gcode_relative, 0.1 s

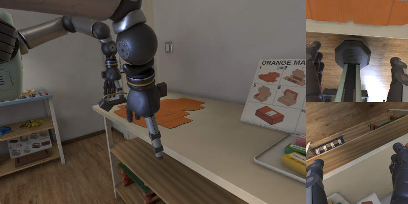R 364 -500 132, 22 33 -92, 18 91 37, 126, tips 0 -75 145, 23 74 147, 0 74 147, -23 74 147. L 484 -31 135, 0 0 -100, 0 -100 0, 126, tips 0 76 145, 23 -74 147, 0 -74 147, -23 -74 147. Base. Camera 127 -892 326, 54 81 -24, 82 -57 -7

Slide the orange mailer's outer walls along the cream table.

T1 G91 G1 X4.0 Y10.7 Z-1.3 A1.1 B-0.5 C0.2 S126.1
